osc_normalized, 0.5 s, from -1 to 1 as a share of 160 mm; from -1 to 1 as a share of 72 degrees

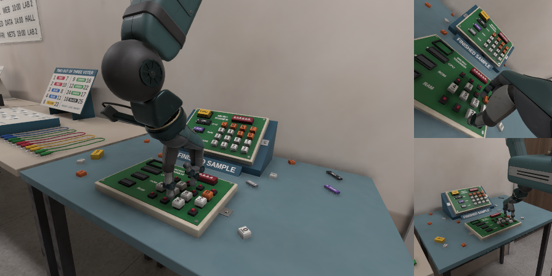R 354 -27 63, -3 -3 -100, 100 -9 -2, 33, tips 15 9 125, 15 72 126, 6 44 74. Base. Camera 63 -249 272, 82 50 -29, 53 -85 5

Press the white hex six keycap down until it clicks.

[-0.086, 0.021, -0.030, 0.124, 0.029, -0.196, 0.55, 0.000, 0.017, 0.000, 0.000, 0.000, 0.000, 0.000, 0.000, 0.000, 0.000, 0.000, 0.000]
